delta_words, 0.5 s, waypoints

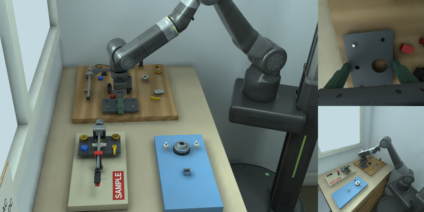R -117 843 1284, 0 100 1, -11 -1 99, 87. Base. Camera 888, 2 55 83, 100 -4 0

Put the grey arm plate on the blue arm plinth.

R right 6 up 19 near 8 close 10 B500500500
